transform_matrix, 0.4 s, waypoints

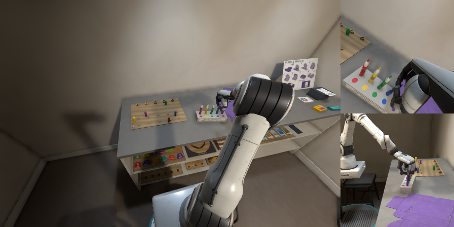R 617 -392 910, 6 -2 -100, 98 -17 6, 1, tips 24 49 152, 27 78 155, 9 64 89, -14 61 79, -31 59 72. Base. Camera 19 136 1520, 70 -17 -69, -24 -97 0
matrix: 0.173 0.983 0.060 0.617 0.985 -0.172 -0.021 -0.392 -0.010 0.063 -0.998 0.910; gripper: 0.001; thumb: 0.024 0.049 0.152; index: 0.027 0.078 0.155; middle: 0.009 0.064 0.089; ring: -0.014 0.061 0.079; little: -0.031 0.059 0.072
base: 0.000 0.000 0.000

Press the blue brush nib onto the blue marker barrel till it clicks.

matrix: 0.170 0.985 0.032 0.616 0.985 -0.169 -0.011 -0.389 -0.006 0.034 -0.999 0.900; thumb: 0.026 0.059 0.150; index: 0.028 0.069 0.152; little: -0.030 0.059 0.073
